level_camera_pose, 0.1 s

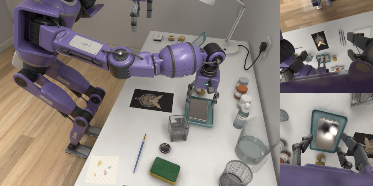R 268 680 675, 0 100 0, -96 0 27, 91. L -6 396 858, 0 100 0, 26 0 97, 128. Camera 746, 0 68 73, 100 1 0
R567670419500600500404500527091 L499599464500600500526500597128

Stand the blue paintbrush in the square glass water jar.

R564668418500600500404500527051 L498599464
